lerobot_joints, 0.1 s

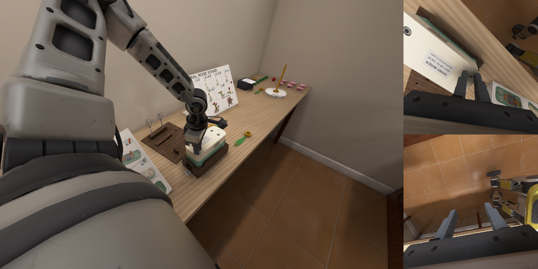R joints 103 56 -76 125 -69 106 -17, 328 -200 345, 0 0 -100, -100 0 0, 60. L joints -37 134 4 124 -77 40 162, 338 321 150, 0 0 -100, -88 -47 0, 16. Torso joints 470. Base. Head 45 42. Camera 99 59 550, 52 53 -67, 71 -71 0
{"right_j1.pos": 102.8, "right_j2.pos": 55.9, "right_j3.pos": -76.0, "right_j4.pos": 124.6, "right_j5.pos": -69.5, "right_j6.pos": 105.7, "right_j7.pos": -17.4, "right_grip.pos": 55, "left_j1.pos": -36.8, "left_j2.pos": 133.7, "left_j3.pos": 4.2, "left_j4.pos": 123.9, "left_j5.pos": -76.7, "left_j6.pos": 39.9, "left_j7.pos": 162.4, "left_grip.pos": 15, "t1.pos": 470.4, "forward.pos": 0.0, "left.pos": 0.0, "turn_left.pos": 0.0, "pan.pos": 45.1, "tilt.pos": 42.1}

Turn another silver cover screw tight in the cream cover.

{"right_j1.pos": 102.8, "right_j2.pos": 55.8, "right_j3.pos": -76.0, "right_j4.pos": 124.5, "right_j5.pos": -69.5, "right_j6.pos": 105.7, "right_j7.pos": -17.4, "right_grip.pos": 55, "left_j1.pos": -36.8, "left_j2.pos": 134.0, "left_j3.pos": 3.8, "left_j4.pos": 123.7, "left_j5.pos": -76.3, "left_j6.pos": 39.5, "left_j7.pos": 165.9, "left_grip.pos": 0, "t1.pos": 470.5, "forward.pos": 0.0, "left.pos": 0.0, "turn_left.pos": 0.0, "pan.pos": 44.9, "tilt.pos": 42.1}
